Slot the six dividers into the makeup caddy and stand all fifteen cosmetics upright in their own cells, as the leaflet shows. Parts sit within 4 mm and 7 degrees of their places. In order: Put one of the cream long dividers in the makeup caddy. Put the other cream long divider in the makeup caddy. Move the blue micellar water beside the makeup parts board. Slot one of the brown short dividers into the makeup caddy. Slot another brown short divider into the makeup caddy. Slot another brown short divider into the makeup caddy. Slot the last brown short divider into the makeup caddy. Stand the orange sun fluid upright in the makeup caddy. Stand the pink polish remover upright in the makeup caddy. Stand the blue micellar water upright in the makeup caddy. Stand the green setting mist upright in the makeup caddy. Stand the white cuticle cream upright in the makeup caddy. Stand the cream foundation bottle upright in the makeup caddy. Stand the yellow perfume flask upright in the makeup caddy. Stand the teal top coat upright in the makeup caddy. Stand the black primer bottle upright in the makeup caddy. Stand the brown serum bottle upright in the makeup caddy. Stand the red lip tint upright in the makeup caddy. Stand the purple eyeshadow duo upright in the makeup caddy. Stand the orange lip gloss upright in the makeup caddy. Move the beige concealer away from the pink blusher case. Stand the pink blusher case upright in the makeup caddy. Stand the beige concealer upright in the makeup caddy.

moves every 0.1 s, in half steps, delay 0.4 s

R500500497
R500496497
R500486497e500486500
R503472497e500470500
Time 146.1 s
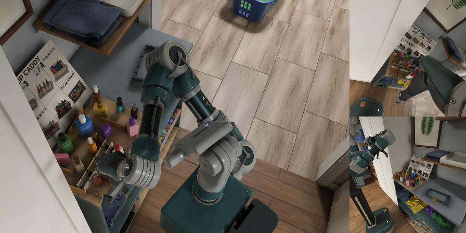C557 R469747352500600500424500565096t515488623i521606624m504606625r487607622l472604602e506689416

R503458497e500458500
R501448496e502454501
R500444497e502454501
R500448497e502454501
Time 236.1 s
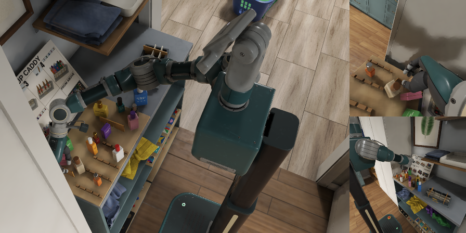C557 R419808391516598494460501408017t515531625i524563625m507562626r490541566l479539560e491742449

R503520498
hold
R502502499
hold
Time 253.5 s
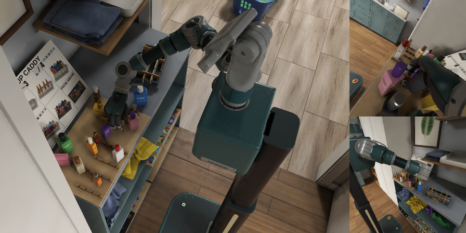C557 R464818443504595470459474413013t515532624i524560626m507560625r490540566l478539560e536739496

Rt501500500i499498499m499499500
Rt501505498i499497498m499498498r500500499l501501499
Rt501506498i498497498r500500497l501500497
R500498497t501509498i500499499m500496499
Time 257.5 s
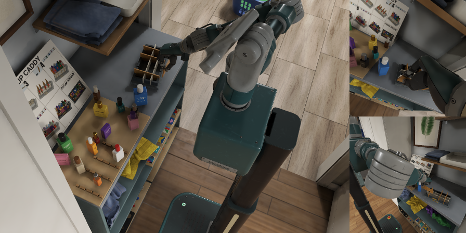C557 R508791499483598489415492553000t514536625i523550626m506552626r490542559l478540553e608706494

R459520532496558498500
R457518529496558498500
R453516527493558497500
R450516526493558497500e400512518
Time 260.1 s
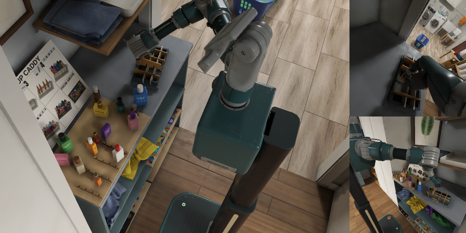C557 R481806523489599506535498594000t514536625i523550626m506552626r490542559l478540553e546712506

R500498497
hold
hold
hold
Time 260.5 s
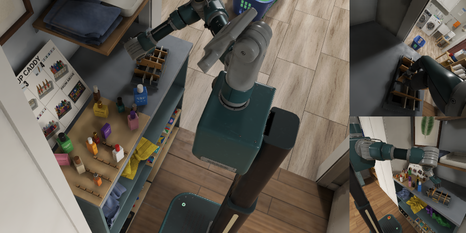C557 R481806523494599509536494593000t514536625i523550626m506552626r490542559l478540553e543713505

hold
R500498497500500503500
Re497496500
R502504496
R500508497
R502512496
R500510497
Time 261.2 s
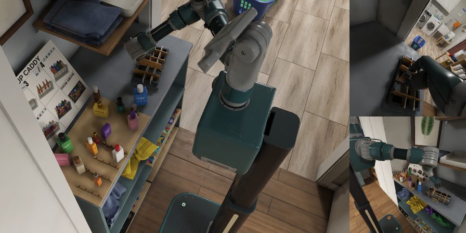C557 R481806523493599509536494593000t514536625i523550626m506552626r490542559l478540553e543713505

R502512499
R502512499
R502510496
R502510496
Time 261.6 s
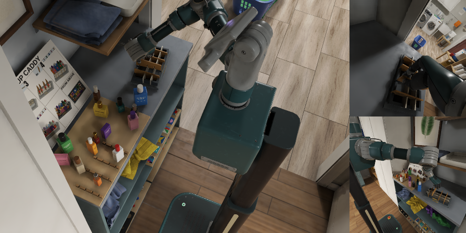C557 R481808523492599509536495593000t514536625i523550626m506552626r490542559l478540553e542713505

R500510497
R500512497
R500516497
R502520496
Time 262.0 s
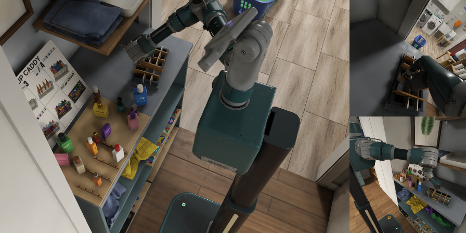C557 R481811523492599509536495593000t515536625i523550626m506552626r490542559l478540553e541715504

R502516496
R502510499
hold
R500502497
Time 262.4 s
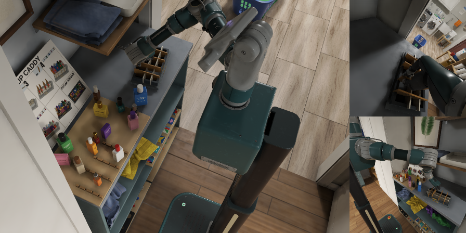C557 R481814523492599509536495593000t514536625i523550626m506552625r490542559l478540553e539717504

hold
hold
R500500497t501506498m500497499
R500498497t500502499m500499499
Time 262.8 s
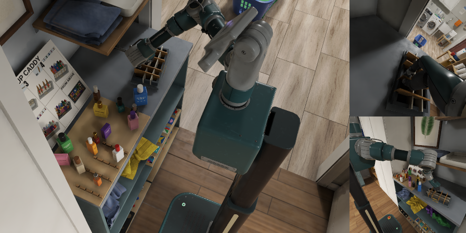C557 R481816523492599509536494593000t514536625i523550626m506552625r490542559l478540553e539718503

Rt500499500m500501500
R500494497t500499500i500502501m500502500
R501480494500498500500t500499500i500504501m500503500
R503464490500496500500t501498500m500503500e513478508
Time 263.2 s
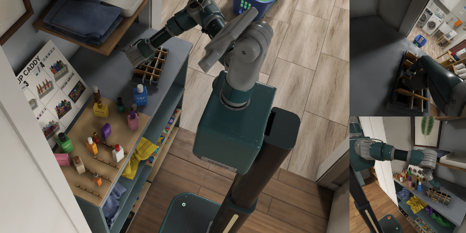C557 R481816523492599509536495593000t514536625i523550626m506552626r490542559l478540553e539718503

R510452473500488500500t501495500i501508500m500506500r500500501l500500501e525470511
R516448451499478498500t501491500i501518500m500511500r500500502l501499502
R520450436499470498500i500517498m500511500r500501503l501498503
R518456430499466498500t500497499i500511499m500507500r500501503l501498503
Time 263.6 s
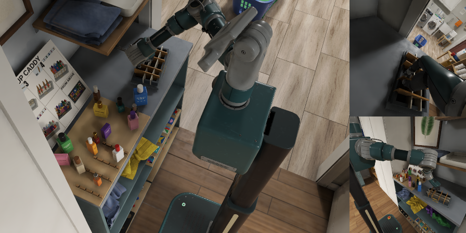C557 R481814523492599508535495593004t514534625i523551626m506555625r490542559l478540553e540717504

R516458427499464496500i500502499r500500502
R511458423499464496500i500499501r500500502l500500502
R503456419499464498500e515478504
R495454418499464498500r500500502
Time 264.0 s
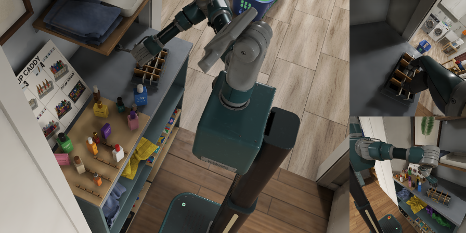C557 R484804513492599506519495598026t515526625i523567625m506565625r490542561l479539556e547711506

R481452415499464498500r500499501l500500501
R467456410498464497500
R456462408499464496500r500499501l500501501
R450468408500464497500e437488489
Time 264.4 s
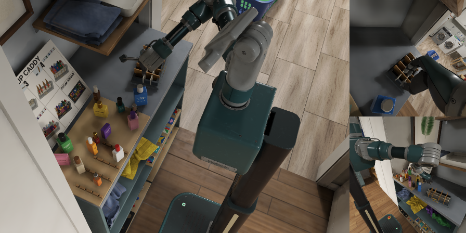C557 R485795497492600504493496600025t515527624i523567626m507567625r490542564l479538558e552708507

R449476409499464498500r500499501e431484483
R450484410499464498500
R451488412500462497500r500499501
R451492412500462497500e431496473
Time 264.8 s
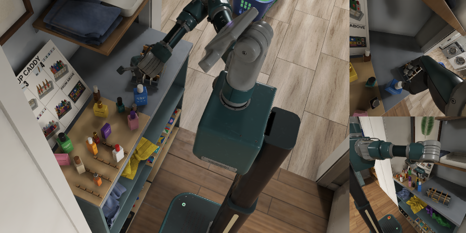C557 R476786477494600502464496593025t515527624i523567626m507567625r490541565l479539559e541705505

R449496413500464497500e432494471
R449498413499464498500e434498467
R452500414499464498500e440500465
R452504414500464497500e439500463
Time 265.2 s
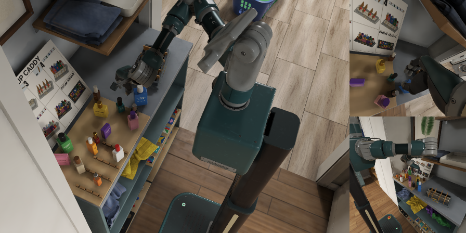C557 R467783461496600500443497582025t515527624i523567626m507567625r490540566l479539559e530704502

R451508415502464499500e439502460
R451512415502464499500
R449518416502464499500
R448528419500466500500e448518449
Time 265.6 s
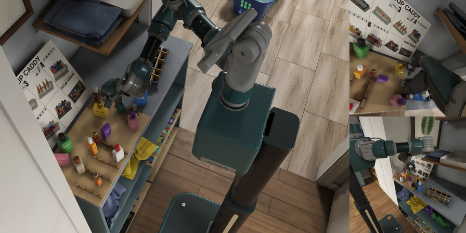C557 R455784441498600500422499562025t515527624i523567626m507567625r490540566l479539559e512703492

R451538432500472500500
R458546449500478500500
R473544470500486500500
R488536487
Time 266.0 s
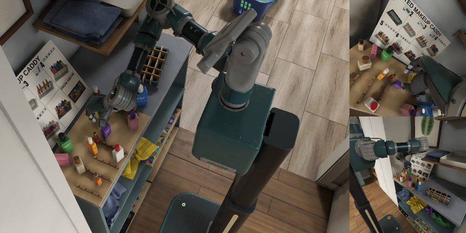C557 R446787426500600501410499543025t515527624i523567626m507567625r490540566l479539559e503705485

R498520497
hold
R500500497
hold
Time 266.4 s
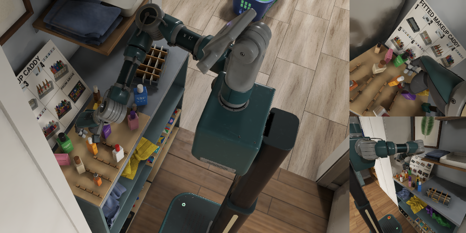C557 R438796417501600501405500530025t515527624i523567626m507567625r490540566l479539559e495710476

hold
hold
hold
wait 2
R503508500
